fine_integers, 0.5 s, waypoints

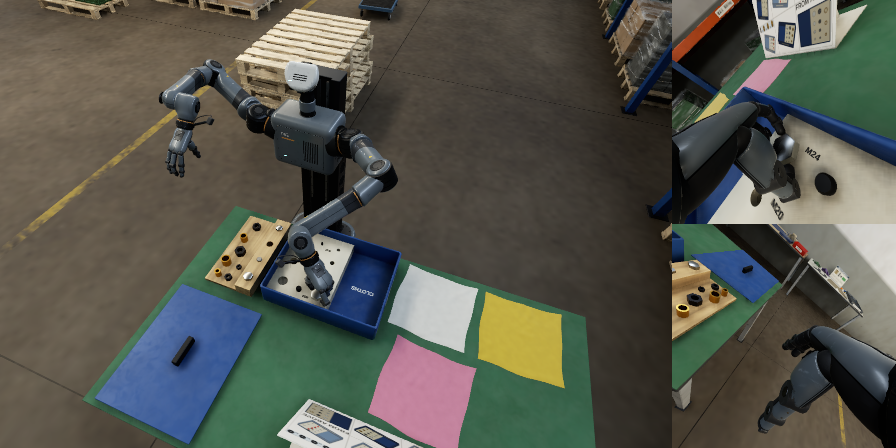R 429 -331 1060, 0 0 -100, 100 0 0, 96, tips 17 -13 122, 29 106 123, 6 107 125, -18 107 121. L 664 324 892, 1 0 -100, -39 -92 -1, 30, tips 17 -15 108, 27 -77 109, 6 -44 68, -13 -41 61. Base. Camera 1229 587 1985, -61 -23 -76, -38 92 3
42898,-33109,105953,22208,22214,-5,9600,1685,-1271,12193,2906,10597,12349,560,10700,12461,-1797,10679,12108,66436,32372,89159,-30736,6316,-175,2956,1718,-1471,10788,2675,-7707,10870,560,-4447,6799,-1327,-4071,6102,0,0,0

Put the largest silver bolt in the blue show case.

42891,-33093,105965,22214,22210,-3,9600,1682,-1267,12195,2905,10594,12351,560,10697,12462,-1797,10676,12109,66434,32344,89234,-30732,6319,-168,2866,1720,-1383,10710,2681,-7616,10865,560,-4398,7451,-1321,-4036,6632,24,1,1
